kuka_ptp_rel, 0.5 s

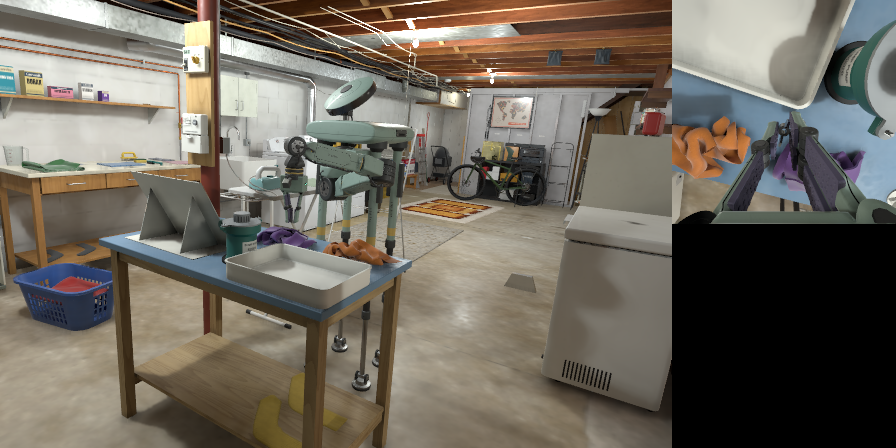R joints -69 106 73 104 71 102 -57, 675 111 159, 1 1 -100, 30 -95 0, 13. Torso joints 587. Base. Camera 1850 999 478, -83 -50 -22, -53 85 5

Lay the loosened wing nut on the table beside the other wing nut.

PTP_REL {A1 -6.48, A2 -5.42, A3 8.94, A4 11.74, A5 6.86, A6 -9.23, A7 9.30}
GRIP(1.3)
